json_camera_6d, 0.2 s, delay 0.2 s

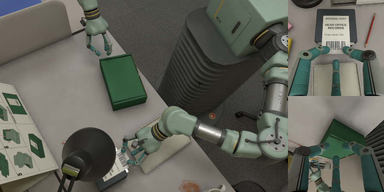R -172 -195 956, 17 76 62, 93 -33 14, 35, tips 0 -26 147, 22 13 147, -22 13 147. L -54 215 811, -65 59 48, -72 -68 -14, 35, tips 0 26 147, 22 -13 146, -22 -13 146. Base. Camera 1660, 13 -43 -89
{"right": {"position": [-0.172, -0.195, 0.956], "rotation": [-0.316, -0.557, 0.768, 0.933, -0.330, 0.144], "gripper": 0.035, "thumb": [0.000, -0.026, 0.147], "index": [0.022, 0.013, 0.147], "middle": [-0.022, 0.013, 0.147]}, "left": {"position": [-0.054, 0.215, 0.811], "rotation": [-0.244, 0.431, -0.869, -0.719, -0.681, -0.136], "gripper": 0.035, "thumb": [0.000, 0.026, 0.147], "index": [0.022, -0.013, 0.146], "middle": [-0.022, -0.013, 0.146]}, "base": [0.000, 0.000, 0.000]}

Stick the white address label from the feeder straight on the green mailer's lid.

{"right": {"position": [-0.172, -0.194, 0.956], "rotation": [-0.316, -0.557, 0.768, 0.933, -0.330, 0.144], "gripper": 0.036, "thumb": [0.000, -0.026, 0.147], "index": [0.022, 0.013, 0.147], "middle": [-0.022, 0.013, 0.147]}, "left": {"position": [-0.068, 0.221, 0.808], "rotation": [-0.244, 0.431, -0.869, -0.719, -0.681, -0.137], "gripper": 0.036, "thumb": [0.000, 0.026, 0.147], "index": [0.022, -0.013, 0.146], "middle": [-0.022, -0.013, 0.147]}, "base": [0.000, 0.000, 0.000]}
